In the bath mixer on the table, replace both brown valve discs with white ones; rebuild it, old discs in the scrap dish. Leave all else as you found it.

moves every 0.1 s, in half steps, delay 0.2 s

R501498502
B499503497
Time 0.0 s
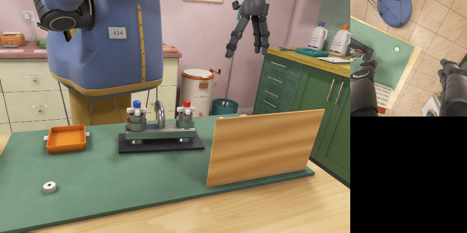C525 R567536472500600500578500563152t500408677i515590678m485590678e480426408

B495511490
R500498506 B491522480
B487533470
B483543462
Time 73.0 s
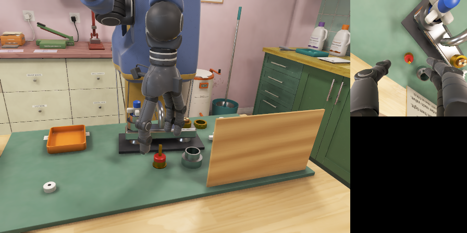C525 R497577385501600502556498583123t500426682i515571682m485571683e407452436

hold
hold
R506488511t500504500i500496500m500496500
R513478525t500512500i500488500m500488500
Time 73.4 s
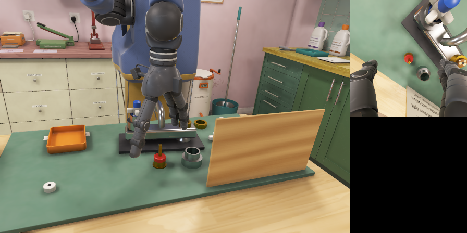C525 R497577385501600502556498583152t500408677i515590678m485590678e407452436

R527470550t500511500i500488500m500488500
R540470575t500510499i500489499m500489499
R549476593t500507500i500489500m500489500
R553484598t500506500i500488500m500488500e516488503
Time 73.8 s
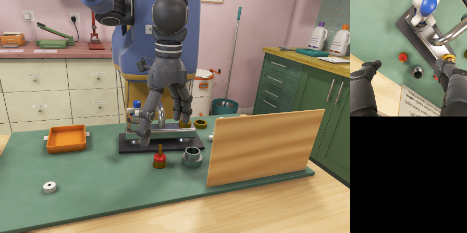C525 R501572392501600502556498583135t500420677i515577678m485577678e407450437

R551500592502498499500t500506500i500488500m500488500e521496499
R544512580t500507499i500488500m500488500e521506494
R528524554502500499500t500508499i500488500m500488500e515518488
R515522529t500508500i500488500m500488500e507518489
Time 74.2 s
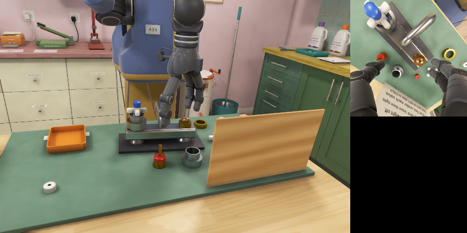C525 R513572413501600501555498583108t500430677i515561678m485561678e412447437

R504514511t500509500i500488498m500488498e501514491
R502504506t500509500i500488492m500488492e499508496
Rt500510500i500488487m500488487
Rt500510500i500488485m500488485
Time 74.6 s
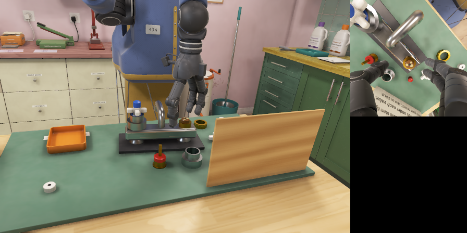C525 R514575417501600502555498583082t500441677i515545675m485545675e414449436

Rt500510497i500489490m500489490
Rt500512490i500489495m500489495
Rt500512485i500491499m500491499
Rt500512486
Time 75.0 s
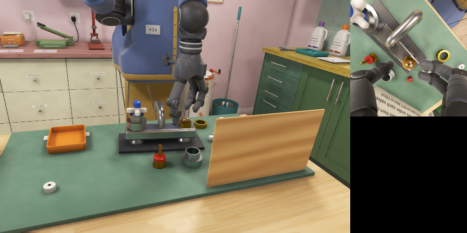C525 R514575417501600502555498583052t500455673i515530660m485530660e414449436

Rt500510492i500496500m500496500
Rt500507497
Rt500506499
Rt500505500
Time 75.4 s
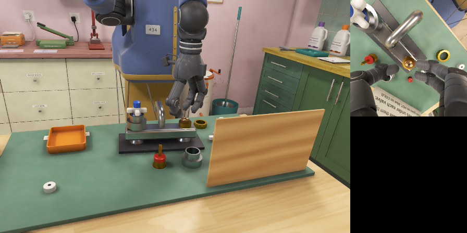C525 R514575417501600502555497583032t500469659i515523660m485523660e414449436

hold
Rt500504499i500498499m500498499
Rt500500499i500499500m500499500
Rt500501499i500498499m500498499
Rt500501500i500501500m500501500
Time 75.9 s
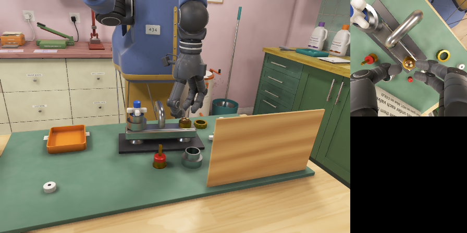C525 R514575417501600502555497583025t500475658i515522660m485522660e414449436

Rt500501501
R501498502t500501501
R501506502
R503516501
R503522501
R501522502
R501518504
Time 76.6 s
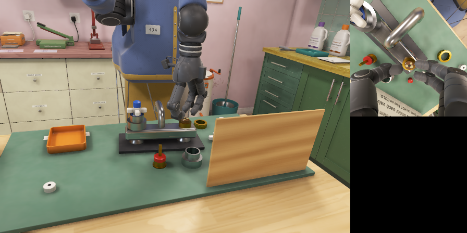C525 R515578417501600502555498583024t500476659i515523660m485523660e414450435

R501514504
hold
hold
hold
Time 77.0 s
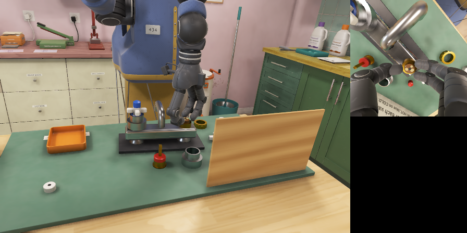C525 R514582417501600502555498583024t500476659i515523660m485523660e414453434

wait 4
R501500502
R501502502
hold
R501496504
hold
hold
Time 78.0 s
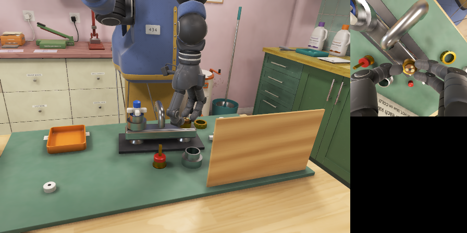C525 R514582417501600502555498583024t500476658i515523660m485523660e414453434

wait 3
R503498501
Rt500504500i500496500m500496500
Rt500505500
R501500502i500496500m500495500
Rt500503500i500495500m500495500
